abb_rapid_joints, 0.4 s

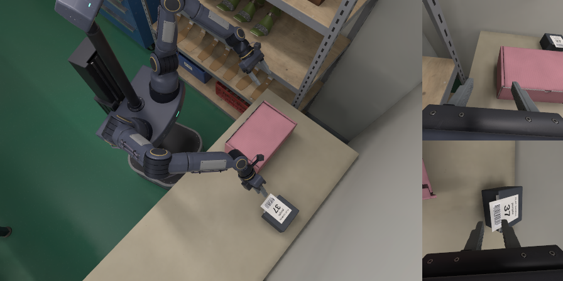R joints 4 58 27 71 89 -48 -14, 727 -149 119, 65 -17 -74, 72 -19 67, 32. L joints -30 12 -58 114 74 29 74, 522 321 235, 78 -22 -59, -27 -96 1, 70. Torso joints 541. Base. Camera 665 -431 1329, -19 31 -93, 90 44 -3
T_ROB_R: MoveAbsJ [3.8,57.9,27.0,71.1,88.9,-47.5,-14.3], vmax, fine, tool0;
T_ROB_R: g_MoveTo 32.0;
T_ROB_L: MoveAbsJ [-30.0,11.9,-58.4,113.9,74.3,29.5,73.5], vmax, fine, tool0;
T_ROB_L: g_MoveTo 70.0;
Set_torso [541.0];
Set_base [0.0,0.0,0.0];

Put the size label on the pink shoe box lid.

T_ROB_R: MoveAbsJ [4.5,60.3,26.6,67.7,88.7,-46.1,-16.2], vmax, fine, tool0;
Set_base [-0.1,0.1,0.0];
